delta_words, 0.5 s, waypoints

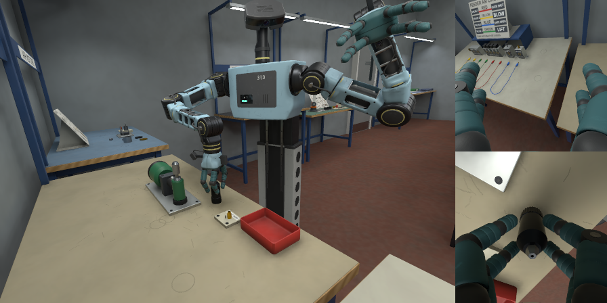R -65 339 733, 0 100 0, 43 0 90, 27, tips 19 -23 131, 19 21 130, -19 22 130, -19 -21 130. L 307 -83 488, -41 34 -85, -81 30 51, 112, tips 19 66 131, 19 -66 131, -19 -66 131, -19 66 131. Base. Camera 399, -2 27 96, 100 6 0

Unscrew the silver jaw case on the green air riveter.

R up 58 cw 67 open 5t500498501i500504501m500503501r500497501 L right 0 tipaway 0 B500500500
